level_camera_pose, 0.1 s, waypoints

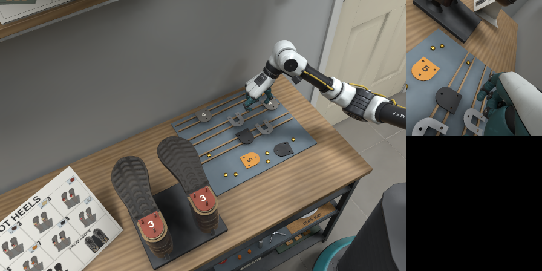R 124 1040 882, 0 100 -1, -89 0 -46, 36, tips 15 11 114, 15 82 113, 6 44 73, -10 40 65, -21 39 58. Base. Camera 1956, -6 81 59, 100 7 0
R531760471500600499411500454036t500500500i500500500m500500500r500500500l500500500 B500500500

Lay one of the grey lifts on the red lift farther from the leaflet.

R540772487501600498410500456037t500500501l499500500
